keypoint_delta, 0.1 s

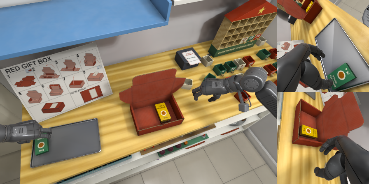R 309 631 398, 5 98 17, -97 1 25, 44, tips 15 17 124, 24 76 125, 6 76 125, -10 40 66, -22 39 59. L -414 694 229, -13 98 17, -94 -6 -35, 64, tips 15 -7 124, 23 -86 126, 6 -86 125, -10 -40 66, -21 -40 59. Base. Camera 795, 1 83 56, 100 -2 0

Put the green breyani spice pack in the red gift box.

R500500500t500500500i500500500m500499500r500500499l500500500 L480507495503499501494500498i500500500m500500500l499500500 B500500500
